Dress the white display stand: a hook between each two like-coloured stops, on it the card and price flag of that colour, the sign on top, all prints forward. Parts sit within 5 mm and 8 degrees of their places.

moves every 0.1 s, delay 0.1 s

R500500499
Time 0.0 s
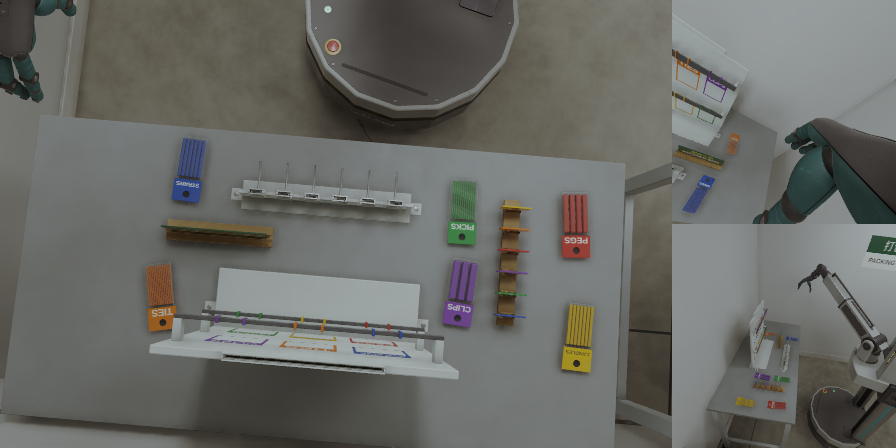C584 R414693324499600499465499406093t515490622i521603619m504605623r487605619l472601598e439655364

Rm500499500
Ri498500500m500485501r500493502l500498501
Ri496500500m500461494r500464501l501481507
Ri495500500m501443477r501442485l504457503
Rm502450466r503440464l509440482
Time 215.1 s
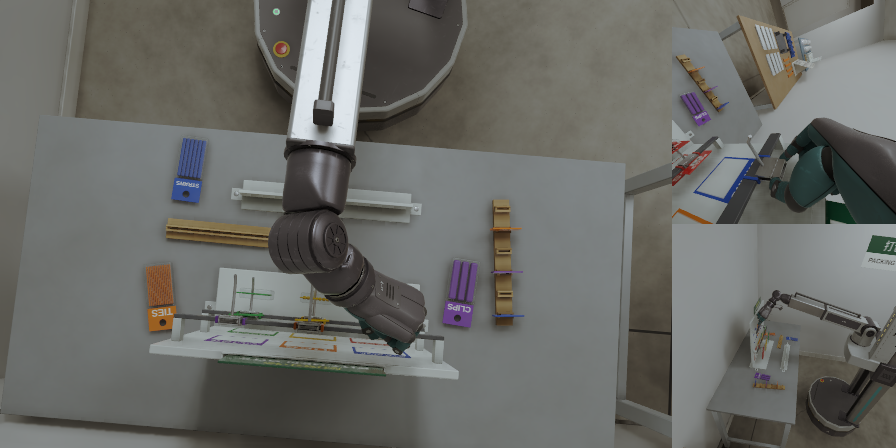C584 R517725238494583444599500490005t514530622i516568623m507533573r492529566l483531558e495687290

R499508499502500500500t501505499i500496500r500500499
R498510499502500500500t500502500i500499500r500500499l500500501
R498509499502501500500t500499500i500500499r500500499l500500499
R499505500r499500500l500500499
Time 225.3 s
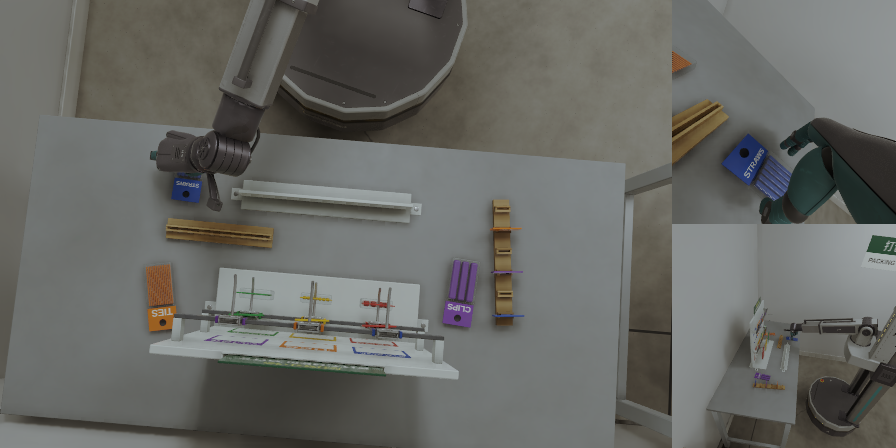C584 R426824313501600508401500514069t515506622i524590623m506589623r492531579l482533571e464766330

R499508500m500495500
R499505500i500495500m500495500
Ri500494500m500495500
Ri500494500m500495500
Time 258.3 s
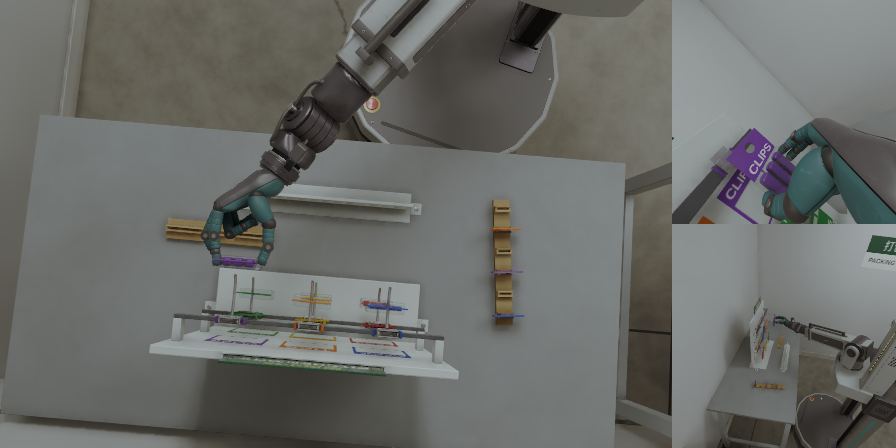C584 R464750265501508400400500499052t515513622i523580623m506579623r492528564l483531557e508744332

R500501499
R501501499
hold
R500500499500500499500
hold
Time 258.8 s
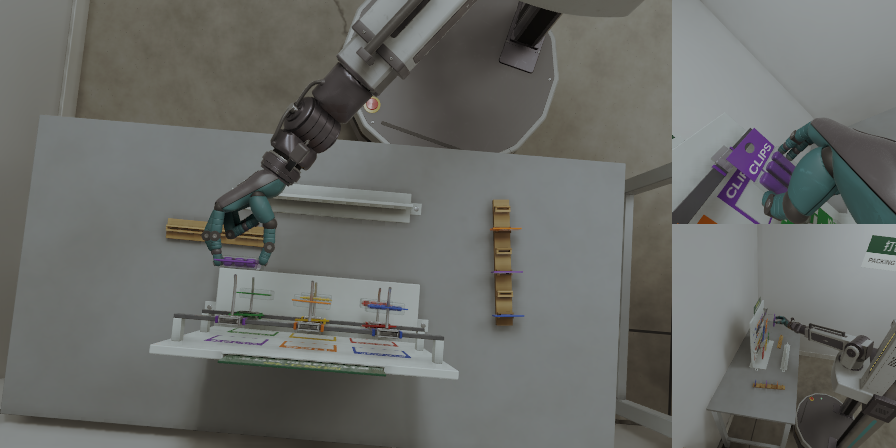C584 R464750265501508400400500499052t515513622i523580623m506579623r492528564l483531557e508744332

hold
R500499496
R501499493
R501499491499501501500
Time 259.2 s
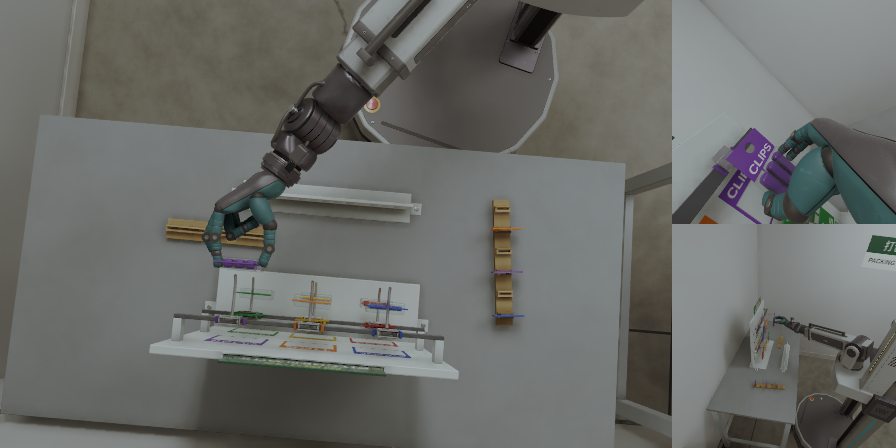C584 R464750264501508400400501499052t515513622i523580623m506579623r492528564l483531557e509743331

R501499489
R500501488
R499503488
R498505489
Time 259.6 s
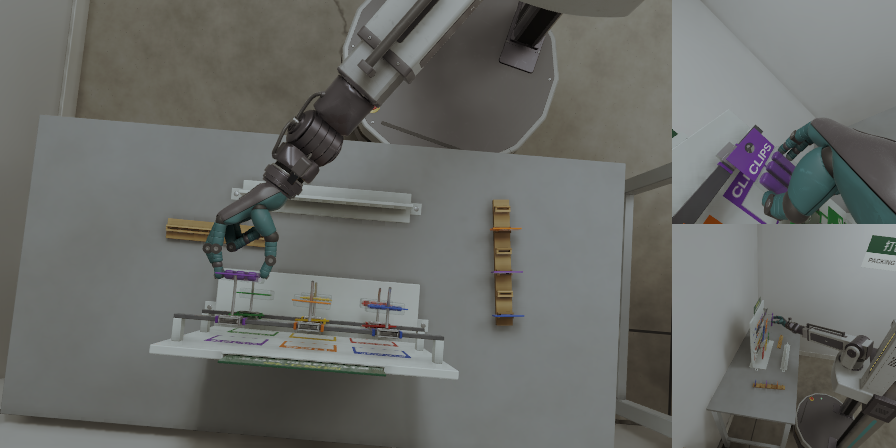C584 R464750259500507400400500500052t515513622i523580623m506579623r492528564l483531557e509744326

R498505491
R499503495
hold
hold
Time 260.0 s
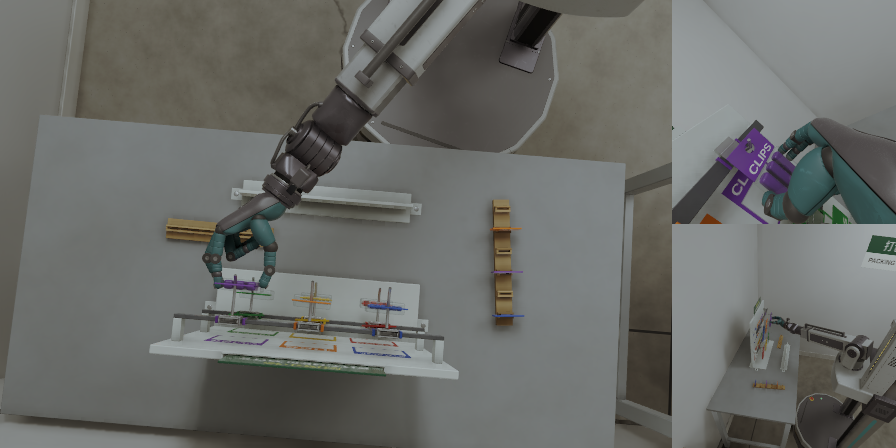C584 R464751257500507400400500500052t515513622i523580623m506579623r492528564l483531557e508745324

R499501499
R499501497500501500500
R499501495
R500502494
R500502494500501501500
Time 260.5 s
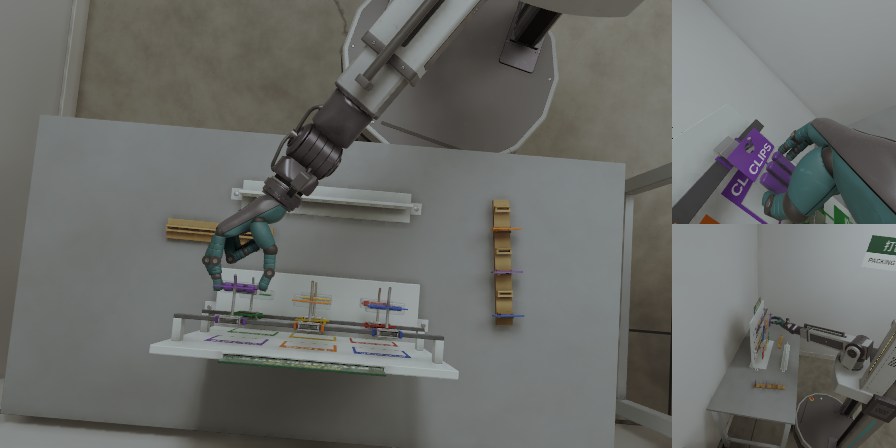C584 R464752255499507400400500501052t515513622i523580623m506579623r492528564l483531557e508746323

R499502494t500508499i500495500m500494499
R499502495t500503500i500498500m500498500r500500499
R500502497t500499500i500501500m500501500r500500501
R500501498r499500500
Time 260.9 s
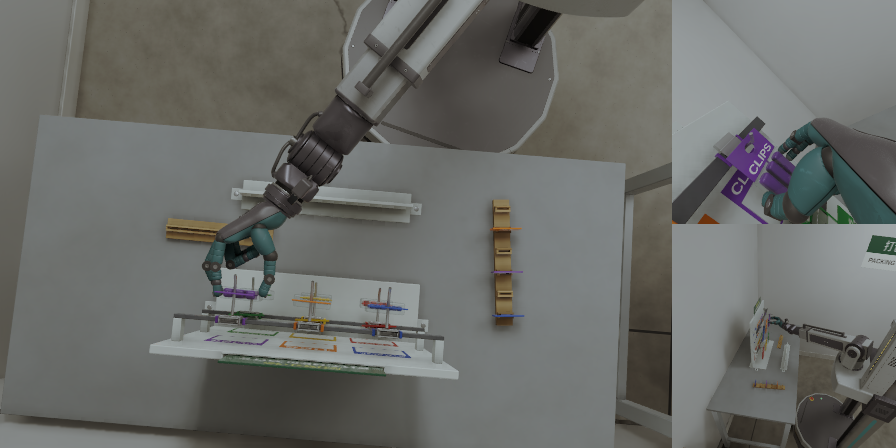C584 R464752253498507400400499502054t515512622i524580623m506580623r492528565l483531557e508747321

Ri500501500m500501500r500500499
Rt500499500i500501500m500501500r500500499
Rt500497500i500503500m500503500
Rt500493500i500507500m500508500r500500503l500500503
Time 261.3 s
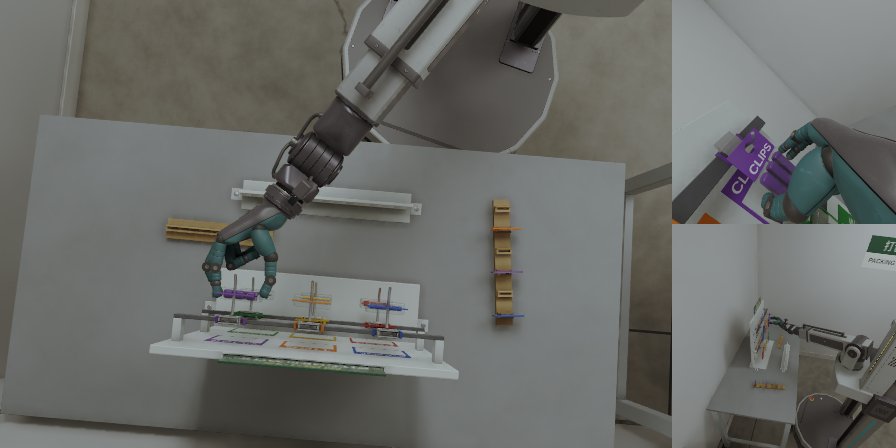C584 R464752253498507400400499502056t515511622i524582623m506582623r492528565l483531557e508747321

Rt500495500l500500505
Rr499502507l499501510
Ri500502500r499501506l499501506
R499501500i500501500r500501505
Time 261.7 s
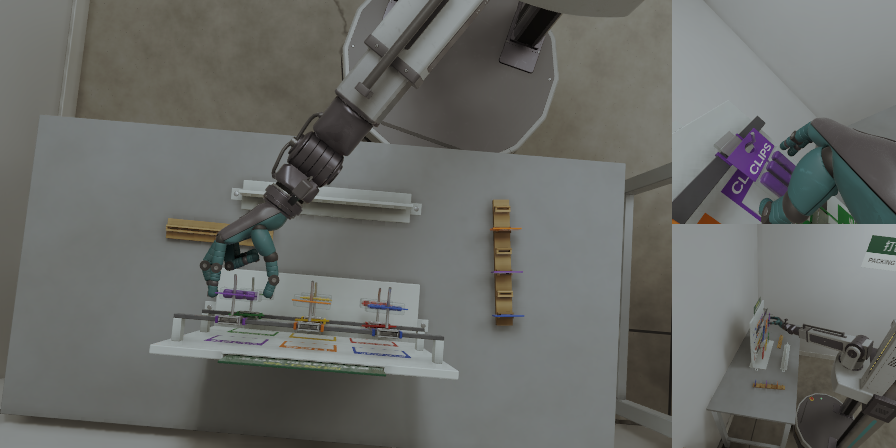C584 R464752253498507400400499502069t515505622i524589623m506589623r492529572l482531565e508747321

R500501504r500501503l500501502
R500500508r500502504l500501505
R501500515
R502500521l500500504
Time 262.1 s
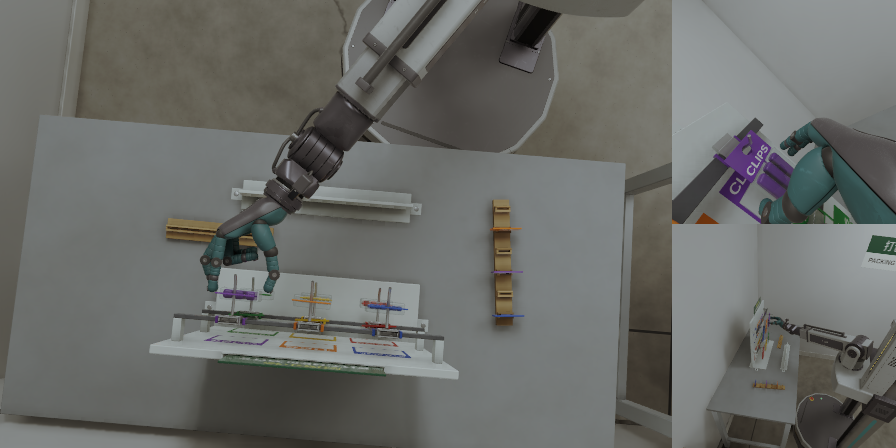C584 R464753257498507400400499502069t515505622i524589623m506589623r492531577l482532569e509747324

R502500524l501500501
R501500523l501500501
R501500517
R500500510l500500501
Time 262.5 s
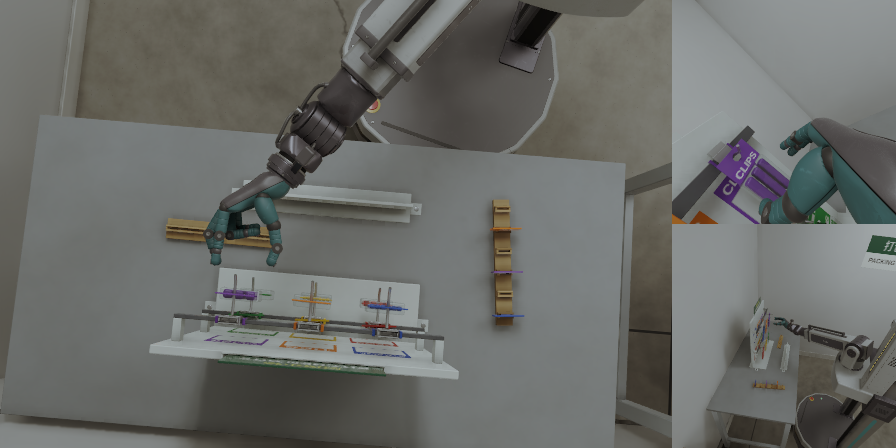C584 R465753266498507400400499502069t515505622i524589623m506589623r492531578l482532570e510746332

R500501504
hold
hold
R499500499
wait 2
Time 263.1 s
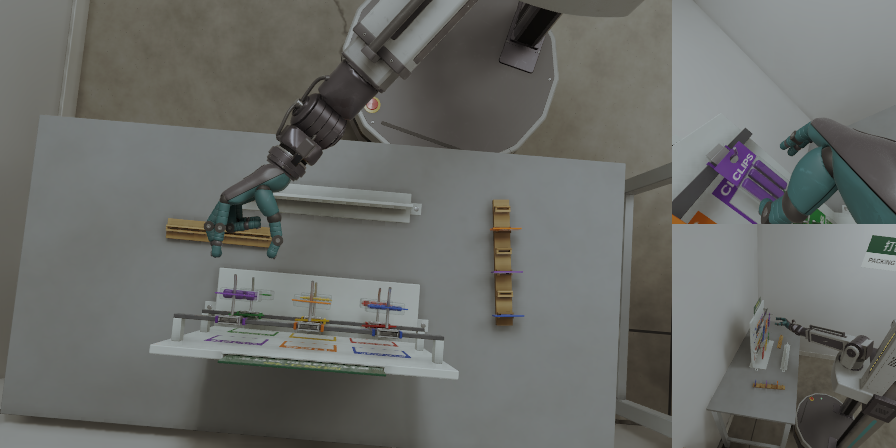C584 R465753268498507400400499502069t515505622i524589623m506589623r492531578l482532570e511746334

Rt500499500i499502500m500496499
Rt500494500i497507498m499481496
Rt500489500i494511497m499465486
Rt500487500i494511497m500457472
Ri495507497
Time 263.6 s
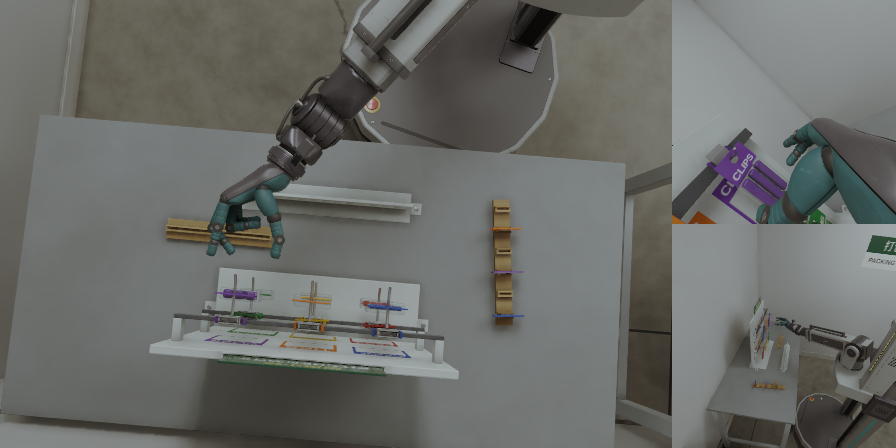C584 R465753268498507400400499502067t515495623i518600620m505553609r492531578l482532570e511746334

Rm501484480
Rm501494490
Rm500497493
R500501498501500500500t500501500i500499501
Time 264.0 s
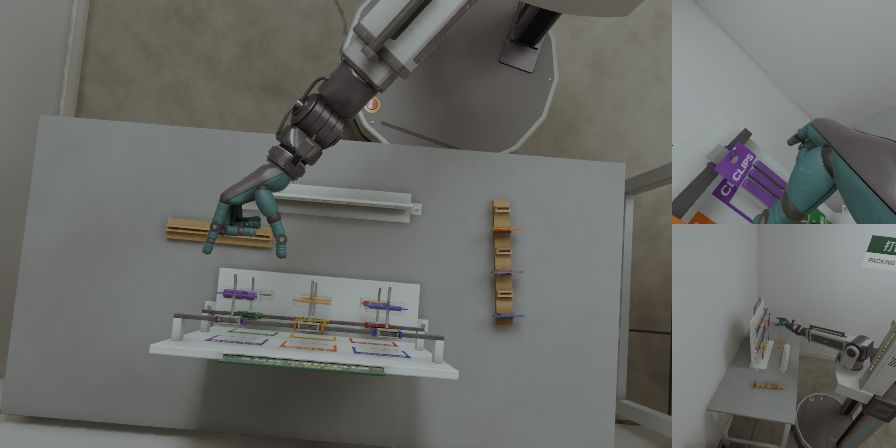C584 R465753268498507400400499502065t515490622i515603619m506537589r492531578l482532571e511746334

R501505495503500499500t500505500i500495502m500499498
R503509490505500498500t500508499i500492502
R507516486509501497500t500510499i500491502
R511522484513501497500t500510500i500491502
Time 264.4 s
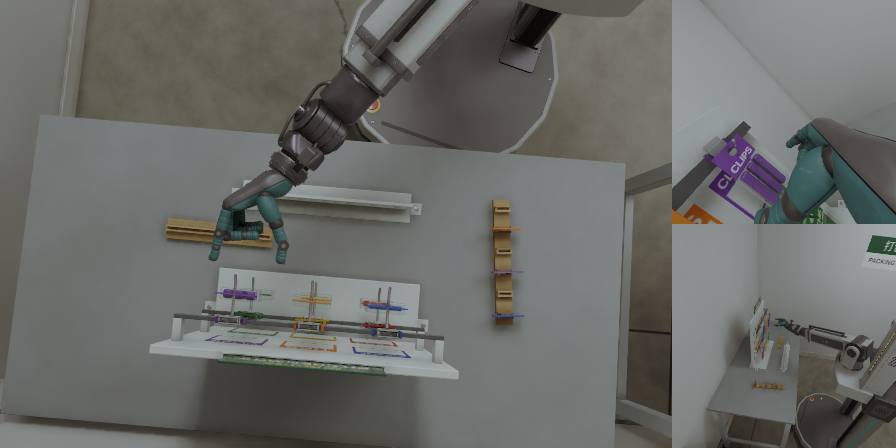C584 R466756265498513401400501502054t515497622i516596621m506536587r492531578l482532571e511746332

R515522487517501497500t500505500
R519520491519502497500t500503500i500496501
R523517494519502498500t500503500i500499500
R527514495519501499500i500499500l501500500
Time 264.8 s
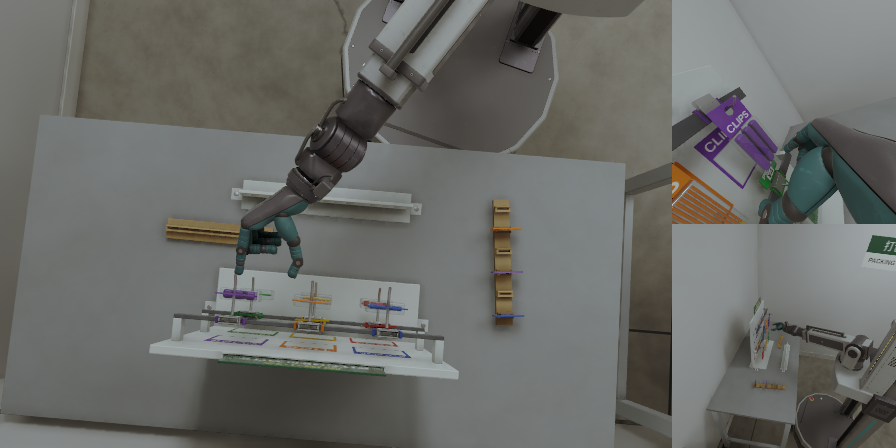C584 R474767260497540409400504506043t515505622i516589622m506536587r492531578l482532571e519743325

R531511495519501499500t500508500i500493501m500499497r500499497l501500498
R534509493519501499500t500501500i499500500m501500500r499500500l500501500
R537506491519500499500i500501500m500500501
R541504490519500499500r500500501
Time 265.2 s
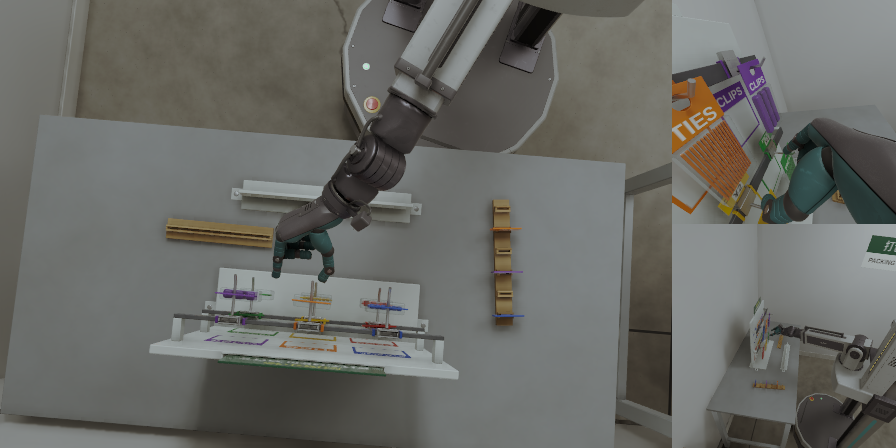C584 R489771258496565424400503508039t515508622i515587622m507536586r491531578l481533570e532736318

R543503491519500499500i500501500l501500501
R545503491519500500500
R547503492519500500500
R548505492519499500500
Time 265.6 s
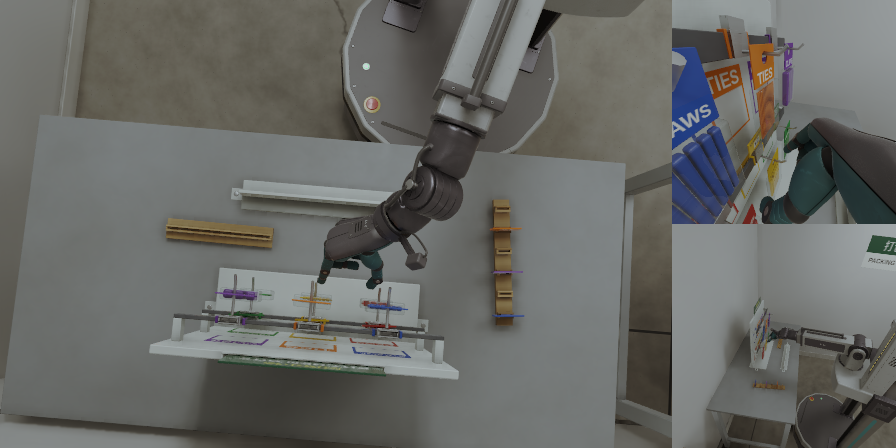C584 R510773256495583445401501510040t515507622i515588622m506536587r492531578l482532570e548731307

R549506492520498500500
R548508492520498499500
R547511492519498498500
R546514491519498498500
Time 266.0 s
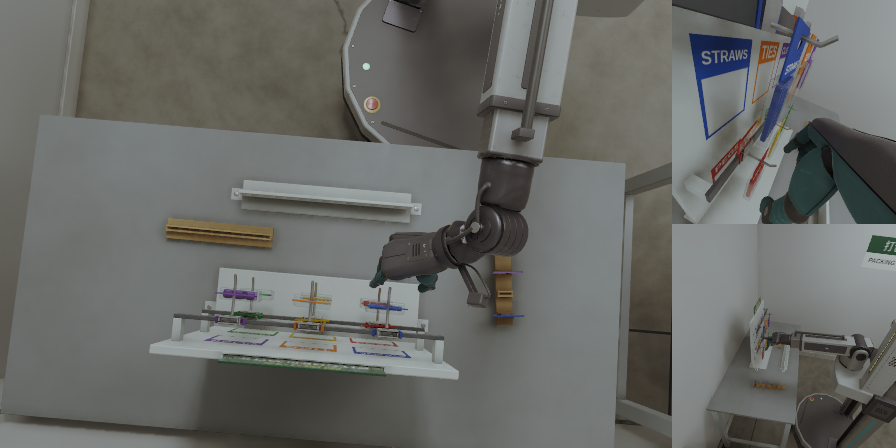C584 R531777253496596471400498508040t515507622i515588622m506536587r492531578l482532571e564729294

R545516489519498499500
R544519487519498499500
R542522486519499498500
R541524485519499498500
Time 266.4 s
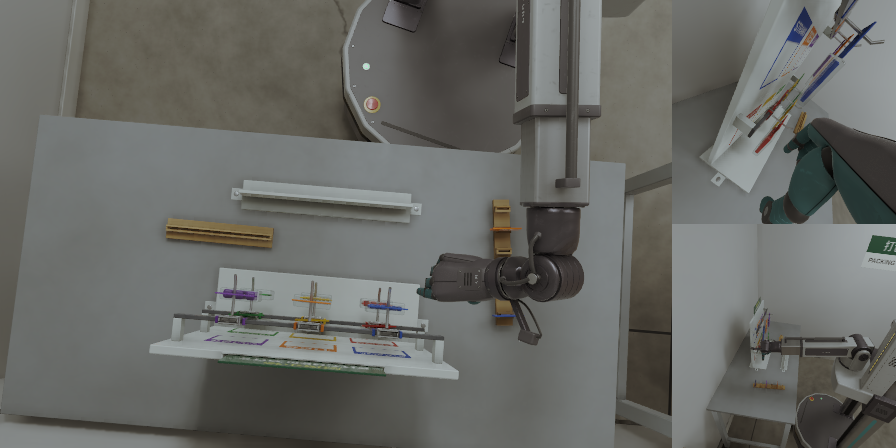C584 R551785250497600500400497505040t515507622i515588622m506536587r492531578l482532571e580733277

R540526484519498498500
R539527483519498497500
R539528483519498497500
R537529484519498498500
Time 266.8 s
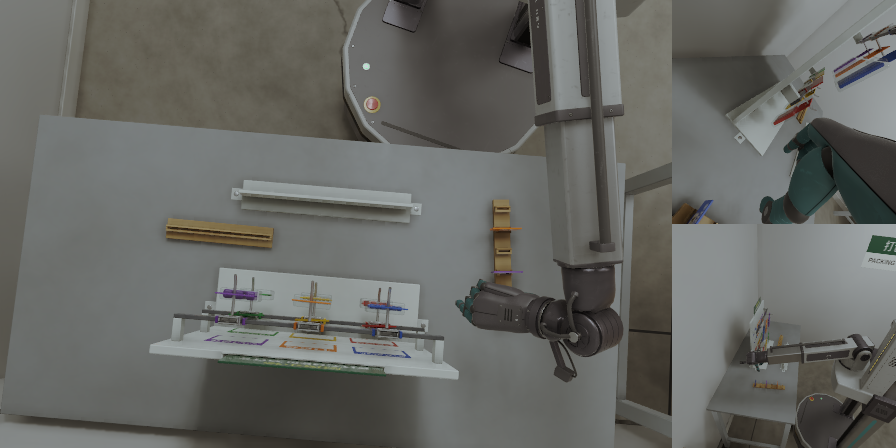C584 R569797244499596528400498502040t515507622i515588622m506536587r492531578l482532571e595744257

R534531486517499498500
R529529487514499499500
R518524492509499499500
R507517496504500499500
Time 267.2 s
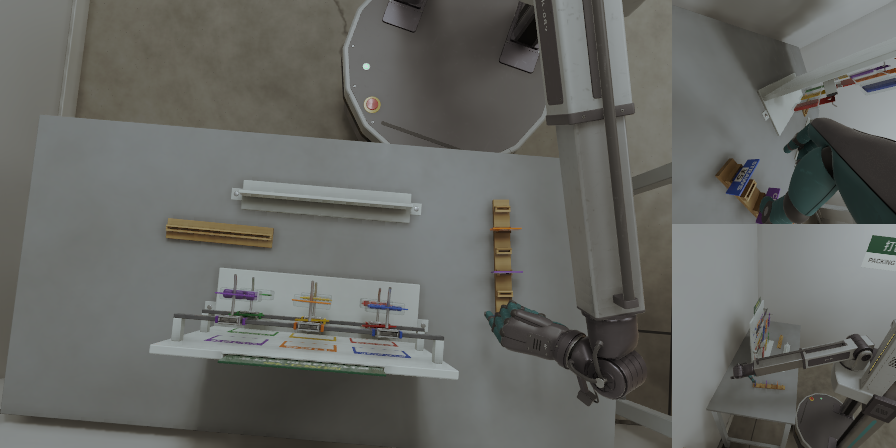C584 R582809239499588548400499500040t515507622i515588622m506536587r492531578l482532571e606758243

R502508499502500499500
R500502500
hold
hold
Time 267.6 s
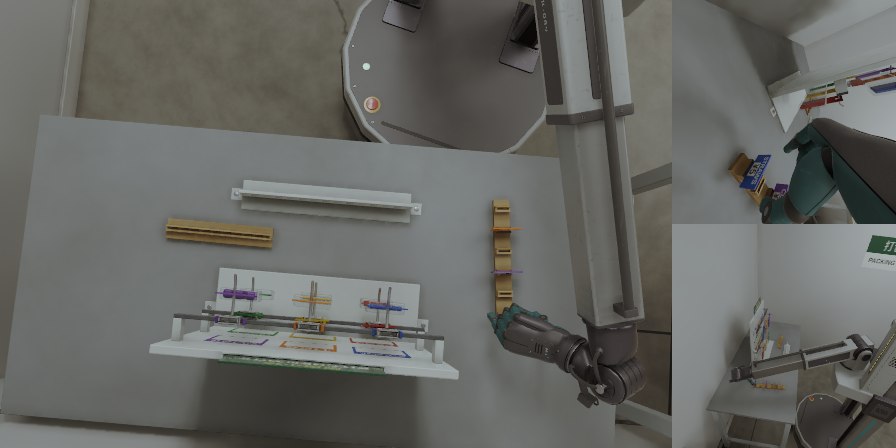C584 R583811239500587550400500500040t515507622i515588622m506536587r492531578l482532571e607760241

hold
hold
R498499500
hold
R499499500
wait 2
